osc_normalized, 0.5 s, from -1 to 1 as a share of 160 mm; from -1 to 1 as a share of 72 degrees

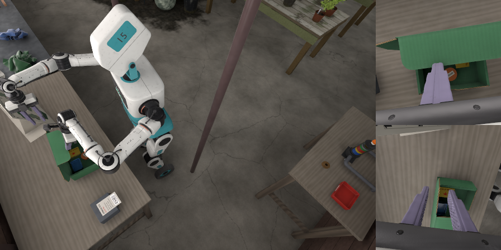R 597 -149 265, -3 18 -98, -100 -2 2, 40. L 507 78 241, 34 1 -94, 2 -100 0, 0. Base. Camera 278 771 1329, -34 -39 -85, -85 52 10

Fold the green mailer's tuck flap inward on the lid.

[0.003, 0.039, -0.035, -0.005, 0.005, 0.000, 0.38, 0.032, 0.120, 0.337, 0.039, 0.031, -0.139, 0.80, 0.000, 0.000, 0.000]
